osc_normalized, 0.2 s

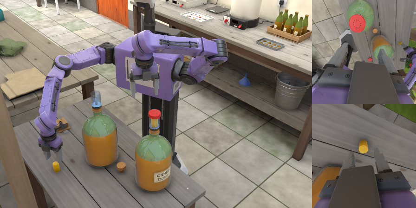R 639 -198 782, 0 0 -100, 13 -99 0, 52. L 467 188 1159, 0 1 -100, 65 -76 0, 81. Base. Camera 1377 659 1808, -75 -34 -57, -43 90 2

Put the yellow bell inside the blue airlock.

[0.000, 0.002, -0.072, 0.000, 0.000, 0.000, -0.11, 0.000, 0.000, 0.000, 0.000, 0.000, 0.000, -0.72, 0.000, 0.000, 0.000]
